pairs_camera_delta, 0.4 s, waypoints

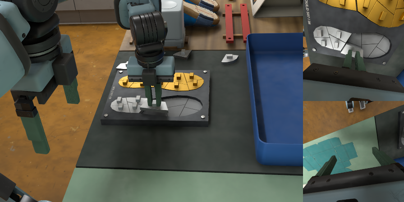R -146 29 646, 8 80 60, 23 -60 77, 110. L 7 -1 1075, 8 80 60, 99 1 -16, 11. Base. Camera 695, -9 -80 -60

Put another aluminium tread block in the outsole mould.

R: position x=+0 y=+0 z=+0 | L: position x=+1 y=+7 z=+5 grip=-11 | base forward=+0 left=+0 turn_left=+0.0
